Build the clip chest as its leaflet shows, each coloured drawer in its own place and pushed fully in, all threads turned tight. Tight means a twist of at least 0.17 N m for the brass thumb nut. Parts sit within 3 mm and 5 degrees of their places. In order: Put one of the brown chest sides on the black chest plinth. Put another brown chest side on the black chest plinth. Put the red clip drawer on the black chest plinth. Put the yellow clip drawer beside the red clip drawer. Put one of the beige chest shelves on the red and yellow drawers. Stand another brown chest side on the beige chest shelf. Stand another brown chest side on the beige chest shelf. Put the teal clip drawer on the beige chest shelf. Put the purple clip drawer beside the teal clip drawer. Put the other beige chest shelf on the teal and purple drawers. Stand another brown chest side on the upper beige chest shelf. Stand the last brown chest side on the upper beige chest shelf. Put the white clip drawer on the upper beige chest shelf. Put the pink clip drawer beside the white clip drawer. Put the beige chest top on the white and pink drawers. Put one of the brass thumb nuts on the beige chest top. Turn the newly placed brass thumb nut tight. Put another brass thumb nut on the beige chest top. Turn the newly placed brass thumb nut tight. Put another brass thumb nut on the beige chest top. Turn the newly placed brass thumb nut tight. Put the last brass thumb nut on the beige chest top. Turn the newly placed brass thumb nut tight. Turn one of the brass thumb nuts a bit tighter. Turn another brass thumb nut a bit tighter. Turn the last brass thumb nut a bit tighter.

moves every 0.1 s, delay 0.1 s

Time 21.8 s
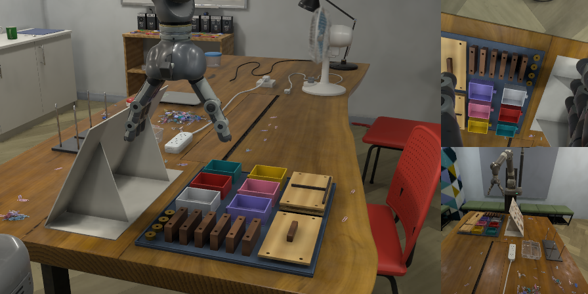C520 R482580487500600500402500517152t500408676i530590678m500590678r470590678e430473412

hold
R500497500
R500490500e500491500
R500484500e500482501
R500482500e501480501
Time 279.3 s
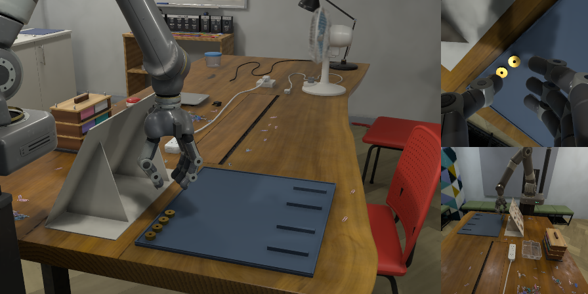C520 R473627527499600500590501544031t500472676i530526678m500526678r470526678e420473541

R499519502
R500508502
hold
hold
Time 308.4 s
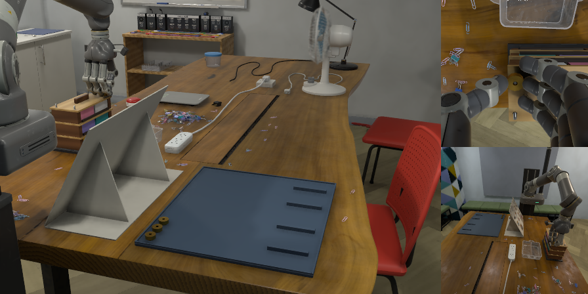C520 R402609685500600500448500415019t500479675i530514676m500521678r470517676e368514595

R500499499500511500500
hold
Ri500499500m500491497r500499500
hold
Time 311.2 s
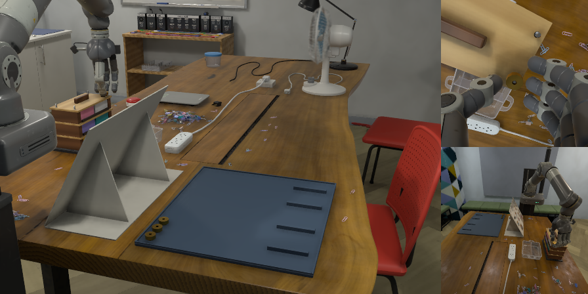C520 R402609685500600500478500597031t500472676i530525678m500526679r470525678e396507591

R500500500500449500500
R500500500500449500500
R500500500500449499500
R500500500500449499500
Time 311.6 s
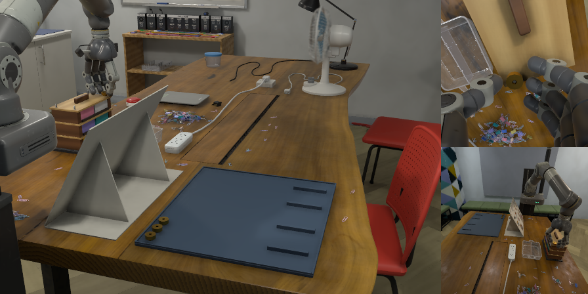C520 R402609685500600501415500553031t500472676i530525678m500526679r470525678e400508591

R500500499499449500500
R500500500499449500500
R500500500500450500500
R499500500500449500500
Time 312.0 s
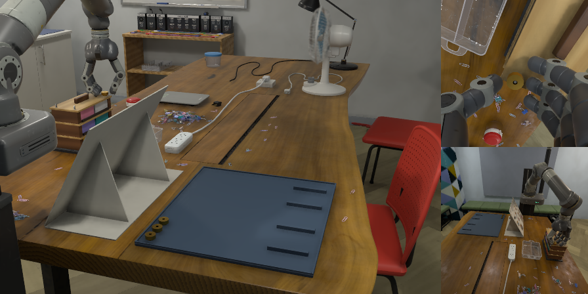C520 R402609685500600500401500486031t500472676i530525678m500526679r470525678e403509591

R500500500500449500500e521510499
R500500500500455500500e524511498
R502500500500462500500
R499500500500470500500
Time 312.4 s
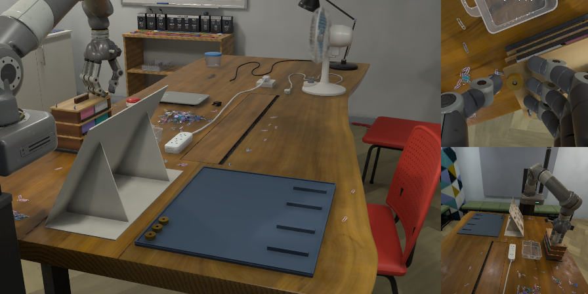C520 R402609684500600500435500424031t500472676i530525678m500526679r470525678e411512590

R499502500500478500500
R500502500500487500500
hold
hold
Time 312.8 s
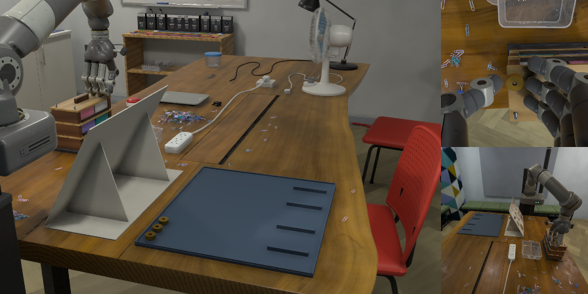C520 R402609684500600500459500409031t500472676i530525678m500526679r470525678e412513590

R500500500
Rt500503500i500498500m500497500r500498500
R500500500500501500500t500506500i500495500m500494500r500495500
R500500500500503500500m500494500
R500500500500511500500t500506500i500495500m500494500r500495500
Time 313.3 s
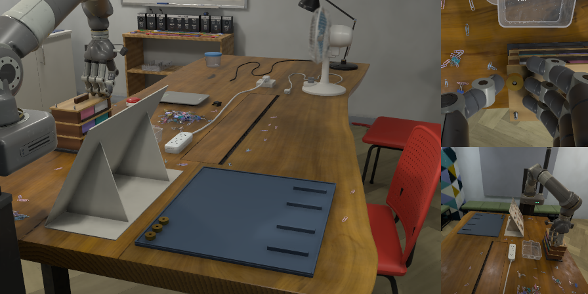C520 R402609684500600500458500409024t500475676i530523678m500523679r470523678e412513590

R500499500500521500500t500502499i500499500m500498499r500499500
R500499500500532500500t500504498i500499499m500497498r500499499
R500500500500541500500t500507497i500498499m500495498r500498499
R500500500500546500500t500509497i500497499m500494498r500497499e488494501
